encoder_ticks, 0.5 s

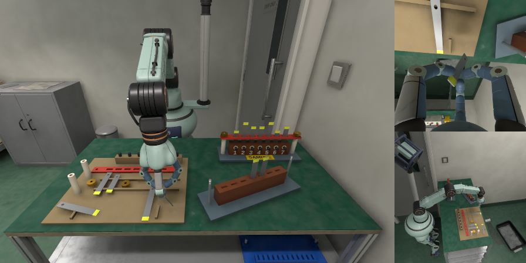R joints -5 50 57 2 62 -62, 674 67 119, 9 5 -99, 40 91 8, 17, tips 0 -19 133, 10 6 129, -16 10 133. Torso joints 313. Base. Camera 1040 156 493, -88 1 -47, 1 100 0
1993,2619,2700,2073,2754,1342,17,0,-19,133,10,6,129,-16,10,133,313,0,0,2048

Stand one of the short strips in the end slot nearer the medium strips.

1874,2574,2743,2005,2653,1287,2,0,-15,131,10,6,130,-12,4,129,313,0,0,2048
